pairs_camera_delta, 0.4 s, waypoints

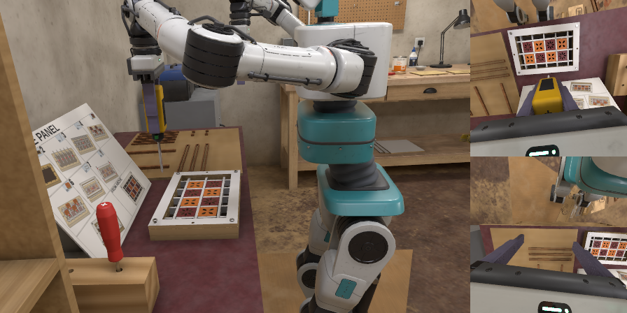R 26 -265 1185, 5 94 35, -12 35 -93, 128. L -189 -76 847, 3 92 39, 2 39 -92, 42. Base. Camera 450, -5 -94 -35

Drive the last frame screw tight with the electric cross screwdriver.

R: position x=+0 y=+0 z=+0 rotation rx=+0.1 ry=+0.0 rz=+0.0 | L: position x=-2 y=+45 z=-84 rotation rx=-0.3 ry=+1.6 rz=+1.1 grip=-10 | base forward=+0 left=+0 turn_left=+0.0
